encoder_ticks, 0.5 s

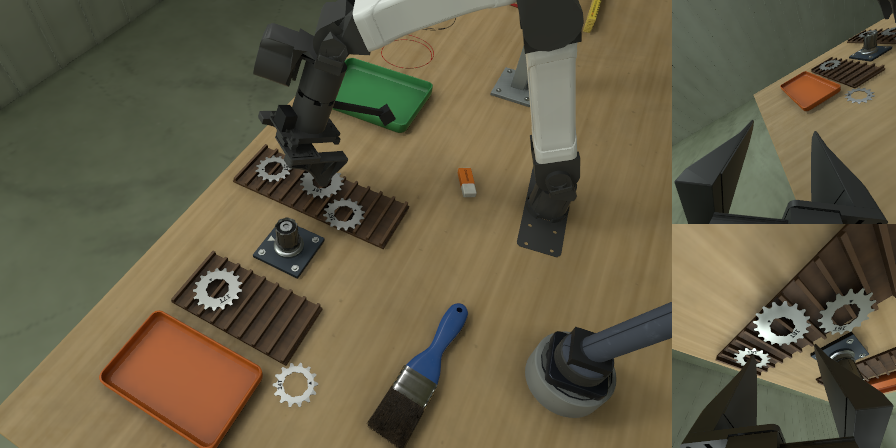R joints 14 20 95 47 80 -33, 443 -197 59, 25 24 -94, -75 67 -3, 75. L joints -62 -13 160 22 15 67, 282 344 108, 88 -41 -26, -48 -69 -55, 75. Camera 188 340 665, 23 -57 -79, -93 -37 -1
2209,2272,3133,2585,2960,1675,75,1343,1899,3869,2295,2221,2815,75

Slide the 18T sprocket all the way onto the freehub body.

2214,2233,3200,2486,3030,1889,75,1343,1899,3869,2295,2221,2815,75
